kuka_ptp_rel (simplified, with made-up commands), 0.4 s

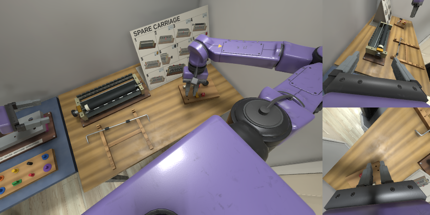R joints 76 98 90 128 65 98 -142, 318 -363 940, -17 15 -97, 63 77 1, 23. L joints 111 28 13 68 61 -80 75, 593 210 972, 5 -87 -50, -100 -6 0, 94. Torso joints 802. Base. Head -36 63. Camera 101 -37 1498, 37 -27 -89, -59 -81 0

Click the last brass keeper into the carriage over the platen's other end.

R: PTP_REL {A1 -2.19, A2 -1.77, A3 -3.49, A4 -11.01, A5 -1.27, A6 -3.39, A7 -20.21}
L: PTP_REL {A1 0.06, A2 0.01, A3 -0.02, A4 0.09, A5 -0.01, A6 0.05, A7 -0.04}
